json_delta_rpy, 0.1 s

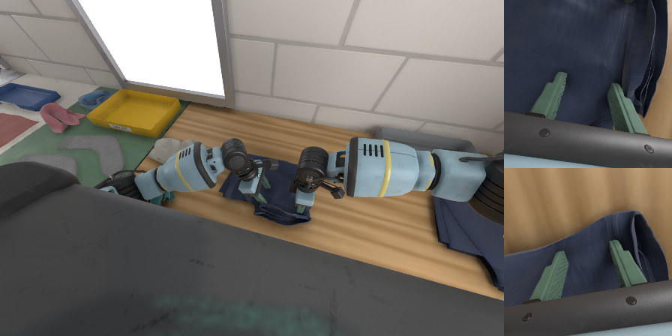R 421 -83 826, 0 -9 -100, -100 1 0, 53. L 419 43 827, 0 -47 -88, -100 1 0, 53. Base. Head 15 55. Camera 147 19 1369, 55 15 -82, 26 -97 0

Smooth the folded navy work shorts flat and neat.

{"right": {"position": {"x": -2.4, "y": 0.9, "z": -1.0}, "grip": 0.57}, "left": {"position": {"x": -1.6, "y": -0.4, "z": -0.6}, "grip": 0.57}}
